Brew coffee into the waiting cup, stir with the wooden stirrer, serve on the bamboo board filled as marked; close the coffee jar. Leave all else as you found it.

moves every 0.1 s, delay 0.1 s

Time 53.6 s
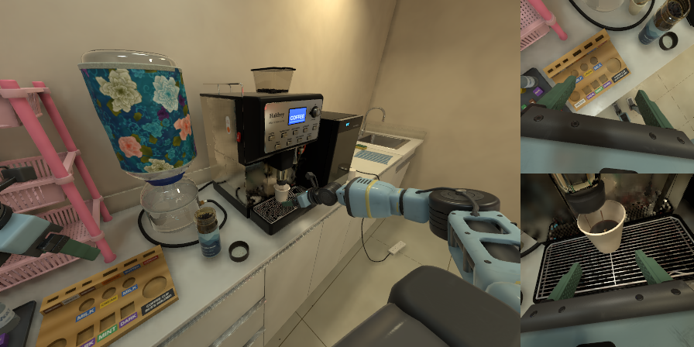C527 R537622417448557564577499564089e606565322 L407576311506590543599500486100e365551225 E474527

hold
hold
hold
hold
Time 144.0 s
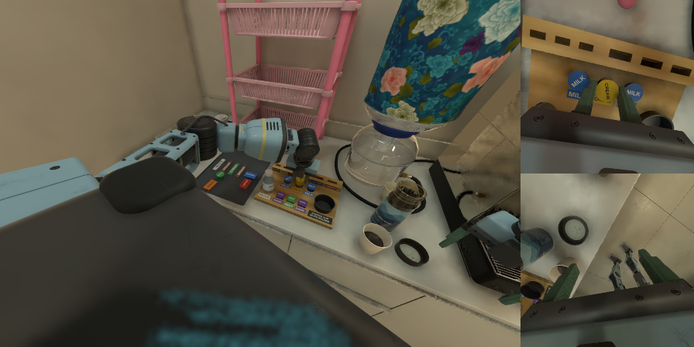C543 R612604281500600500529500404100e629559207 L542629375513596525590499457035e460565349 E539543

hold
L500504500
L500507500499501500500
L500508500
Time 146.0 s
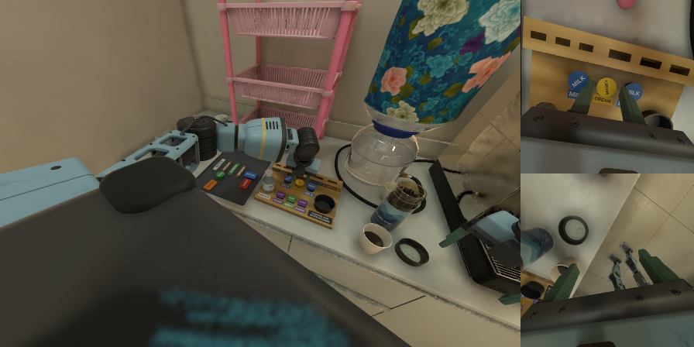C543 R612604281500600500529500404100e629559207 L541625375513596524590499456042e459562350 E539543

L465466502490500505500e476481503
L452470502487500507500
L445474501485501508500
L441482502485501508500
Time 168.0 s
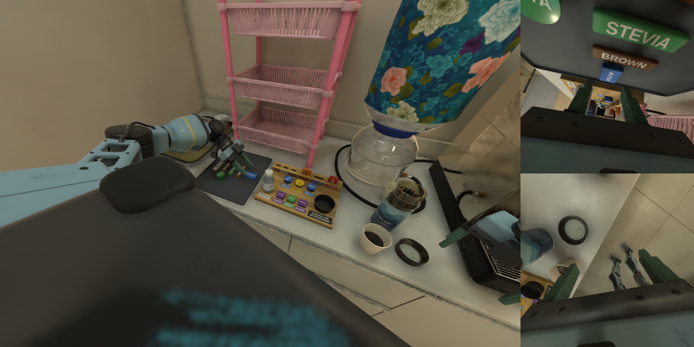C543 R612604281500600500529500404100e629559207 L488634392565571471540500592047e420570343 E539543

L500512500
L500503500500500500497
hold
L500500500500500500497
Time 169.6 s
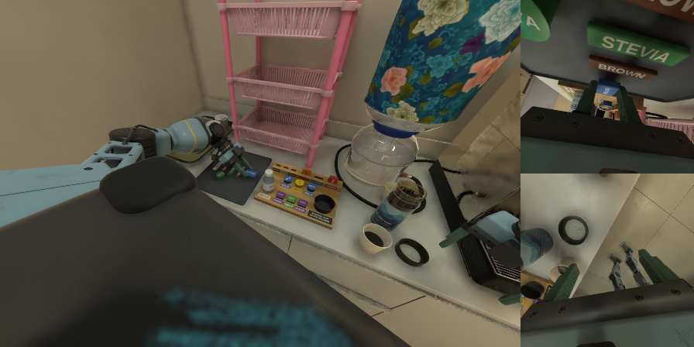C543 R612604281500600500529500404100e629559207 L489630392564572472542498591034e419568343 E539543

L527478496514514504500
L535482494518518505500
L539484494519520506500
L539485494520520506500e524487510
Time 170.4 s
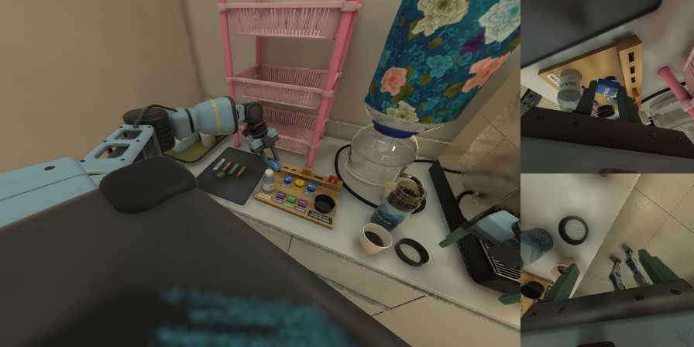C543 R612604281500600500529500404100e629559207 L519616387539591489583471548034e437558350 E539543

L540486495519520505500
L540487496519520506500
L540487496520520506500e536486501
L540487496520520506500e535485499
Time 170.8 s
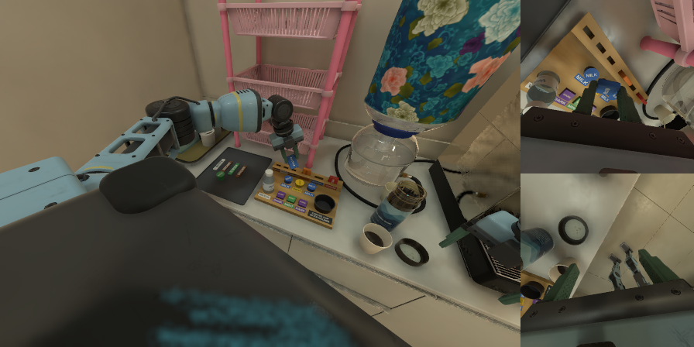C543 R612604281500600500529500404100e629559207 L539609385529595509595470506034e452553351 E539543

L541487496520520506500e536488498
L540491495519520506500e535491496
L536493496519519505500
L531498498518518504500
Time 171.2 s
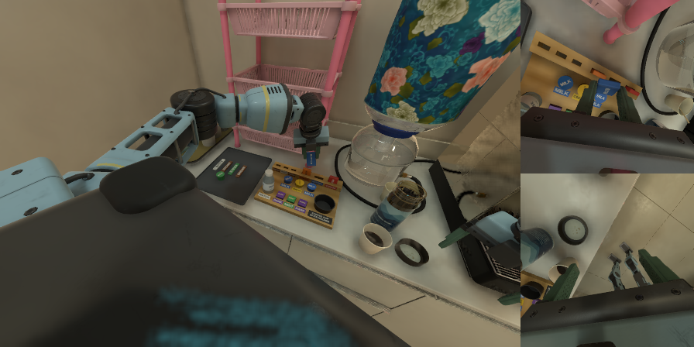C543 R612604281500600500529500404100e629559207 L556604383527592530594483469034e467549349 E538543

L521517498511511503500
L512531498504504501500
L505534499
L502528500
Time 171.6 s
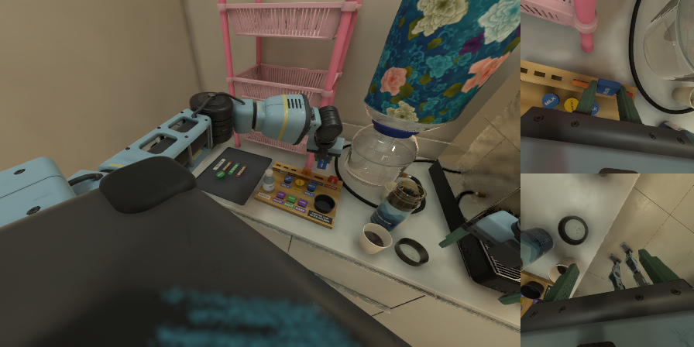C543 R612604281500600500529500404100e629559207 L562614382527589536590489458034e473554348 E539543

L500516499
hold
hold
hold
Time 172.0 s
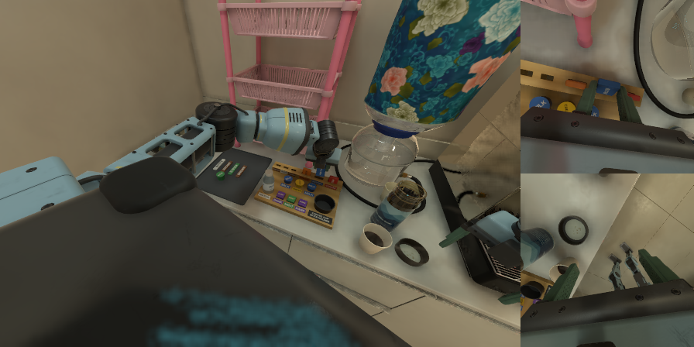C543 R612604281500600500529500404100e629559207 L563619382528589536590489458034e474556348 E539543

L500500500
L501500500499500501500
L501503500
L501507500
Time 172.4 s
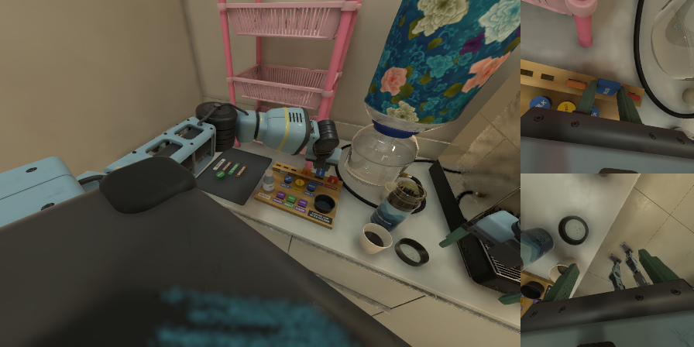C543 R612604281500600500529500404100e629559207 L563620382527590535590489458034e474557347 E539543

L500508500e502501499
L499506501e501499500
L499502504
L498503504
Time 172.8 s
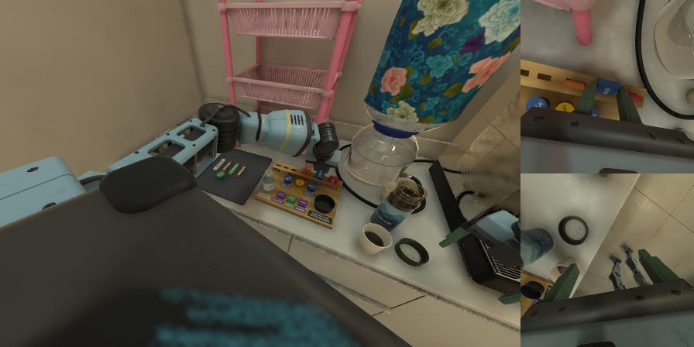C543 R612604281500600500529500404100e629559207 L563623383527590535590489458034e475557347 E539543

hold
L499502500501500500500
L499503497507500499500
L500504494514500498500
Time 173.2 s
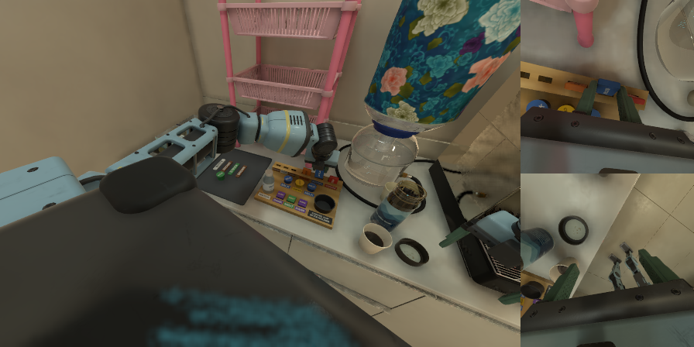C543 R612604281500600500529500404100e629559207 L562623383527589537590490458034e474557347 E539543

L500504494516500497497
L500505494516500497500
L500506495514500498500
L501507496511500498500
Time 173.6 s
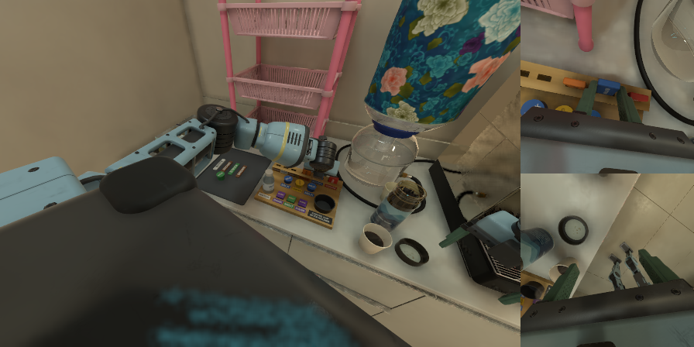C543 R612604281500600500529500404100e629559207 L562626380530575559590498457033e473559347 E539543

L501508498506500499500
L500508499
L500504500
hold
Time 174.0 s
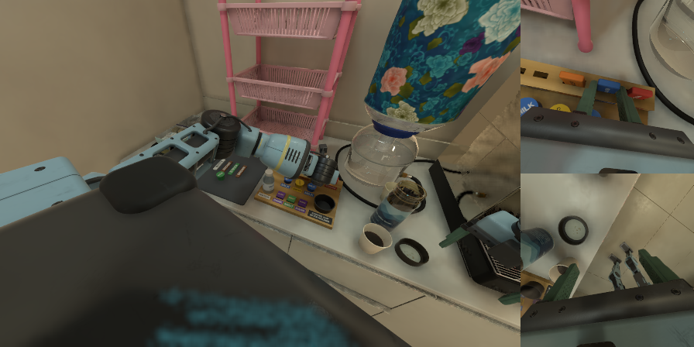C543 R612604281500600500529500404100e629559207 L562629380530572563590499457033e474562347 E539543

hold
L500500500500500500508
hold
L500498500e500495501
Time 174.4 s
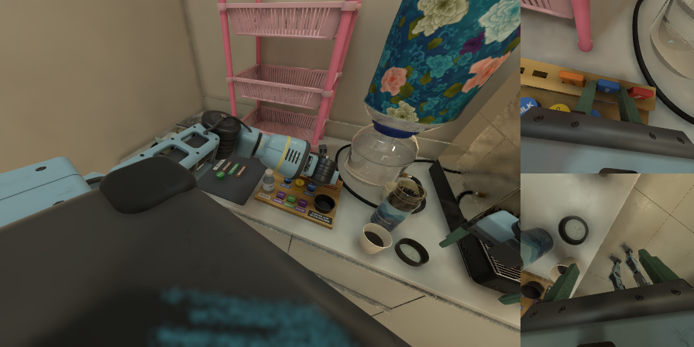C543 R612604281500600500529500404100e629559207 L562629380530572563590499457041e474562347 E539543

L500485500e498488502
L499472500500501501497e495483503
L493470501502504504500e491480503
L487476502504508509497
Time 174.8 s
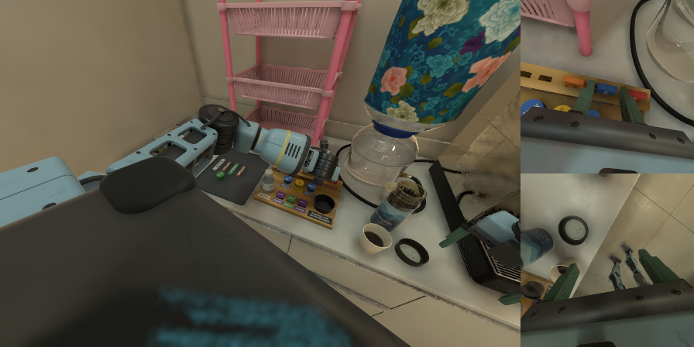C543 R612604281500600500529500404100e629559207 L562621380531572563590501455038e472555348 E539543

L479482504507512515500
L474488505509516519497
L471491505509518521500
L471491505509518521497
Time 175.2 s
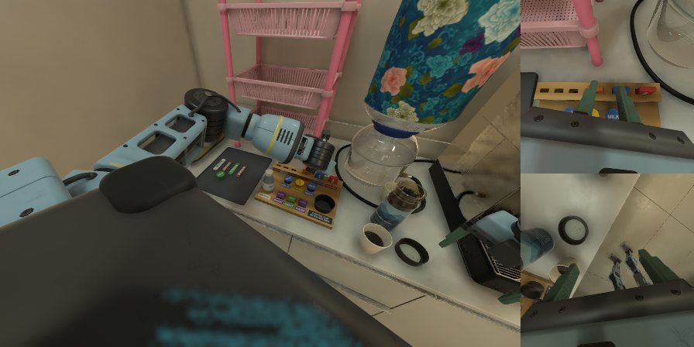C543 R612604281500600500529500404100e629559207 L552614382527571565575527440032e464547350 E539543

L471491505509518521500e482480501
L472490505509518521500e483479500
L472490505509518521500e482481499
L471491505509518522500e478490500
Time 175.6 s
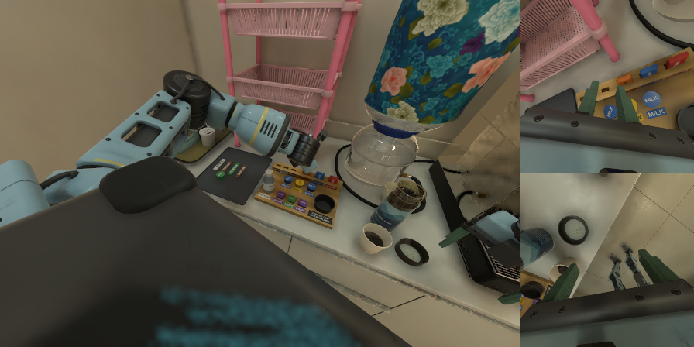C543 R612604281500600500529500404100e629559207 L539609383523570568543555429029e456539350 E539543

L472492505510518521500e475497500
L472495504510518521500e473501500
L472495504509518521500e472503499
L472498505509518521500e471508499
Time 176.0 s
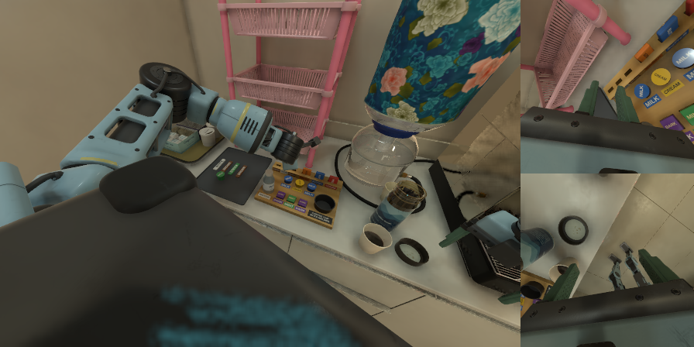C543 R612604281500600500529500404100e629559208 L525606386521566572496574433029e444539350 E539543

L473499505510519521500e470511498
L473502504509519521500e470511497
L473503504509518521500e469512495
L472505505510518521500e470511493
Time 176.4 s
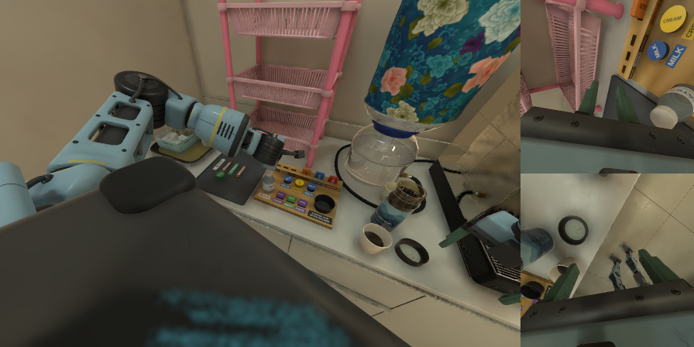C543 R612604281500600500529500404100e629559207 L512607387522562576455575452029e430543348 E539543

L472506505510518521500e470511491
L472510504509518521500e469515490
L473512504509519521500e469514489
L473514504510519521500e472513488
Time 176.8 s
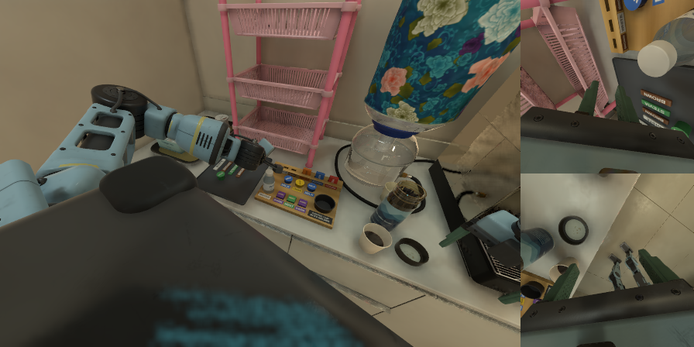C543 R612604281500600500529500404100e629559208 L502610390524558578426563476029e416549344 E539543

L473515504510519521500e472512486
L473516504509518521500e473512485
L472519504509518521500e474510484
L473521504510519521500
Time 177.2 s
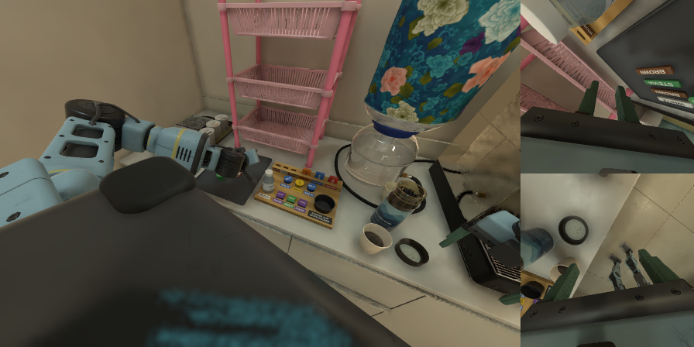C543 R612604281500600500529500404100e629559207 L490617391528555579407537508029e404554338 E539543

L474520503509518520500
L476519502508516518500
L482513502506512513500
L489509501504508509500
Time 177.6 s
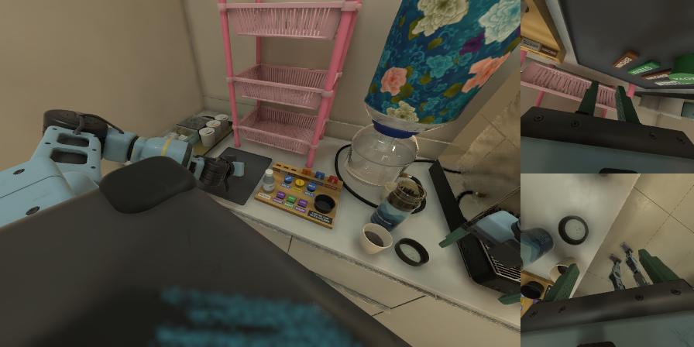C543 R612604281500600500529500404100e629559207 L478626393533553578407505537029e397556332 E539543

L495504501
L498501501500501501500
L500500500500500500500
hold
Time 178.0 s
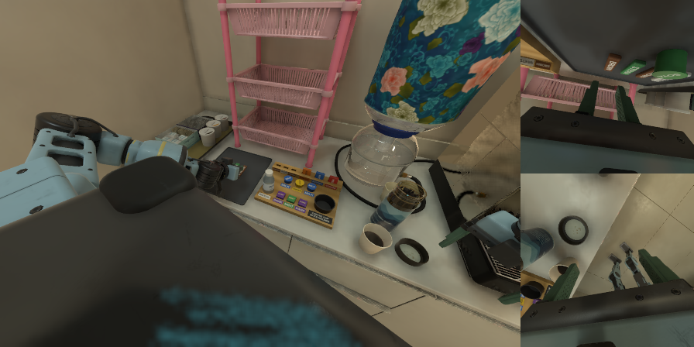C543 R612604281500600500529500404100e629559207 L476627393534553578408500540029e396556332 E539543

hold
L500510499
L499521497500501500500e504508503
L499524498
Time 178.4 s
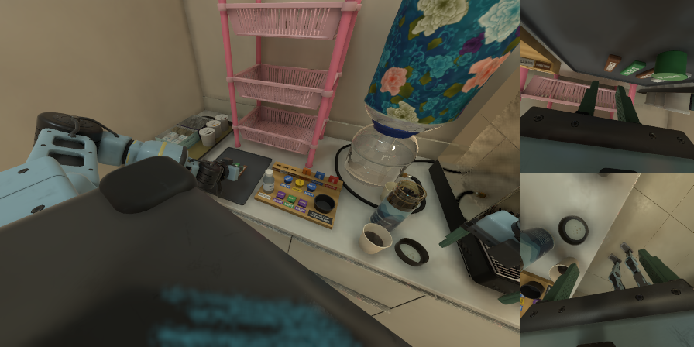C543 R612604281500600500529500404100e629559208 L477630393534553578408500540029e398558333 E539543

L499521499
L501511499
L500504499499500500497
L500500500
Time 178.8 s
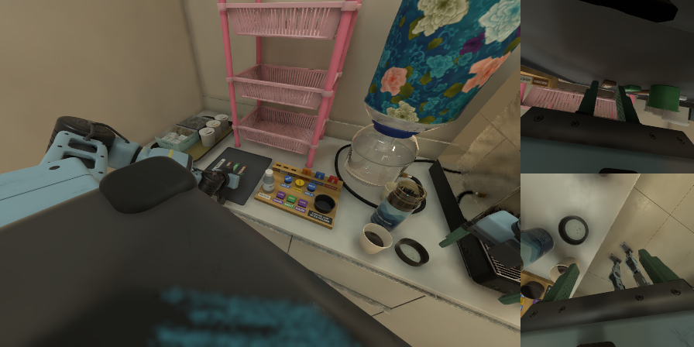C543 R612604281500600500529500404100e629559207 L476637392535553577409500541026e400559334 E539543

L499499501500500500497
L500500500
L500500500500500500497
hold
